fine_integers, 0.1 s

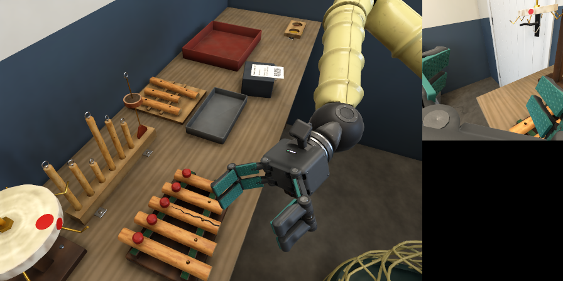R 659 104 256, 58 81 -9, 71 -56 -43, 112. Base. Camera 667 278 592, 14 -66 -73, -98 -21 0
65897,10402,25580,-17812,-4558,-12944,11191,0,0,0

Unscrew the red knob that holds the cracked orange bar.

72051,9078,25402,-19015,-2586,-13405,11194,1,0,0
